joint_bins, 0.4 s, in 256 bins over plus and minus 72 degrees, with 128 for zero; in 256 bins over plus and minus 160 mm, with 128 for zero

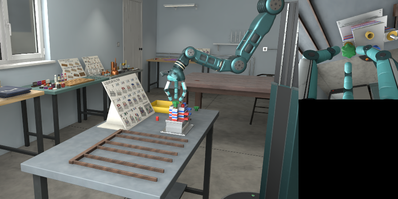R joints 11 21 89 13 -72 161, 556 -67 995, 0 0 -100, -99 -14 0, 41, tips 0 -29 152, 25 14 153, -25 14 152. Torso joints 840. Base. Camera 1077 1317 1316, -25 -94 -22, -97 26 1

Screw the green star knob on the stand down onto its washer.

122 132 121 125 132 133 42 128 133 128 123 125 127 132 126 128 128 128 128 128
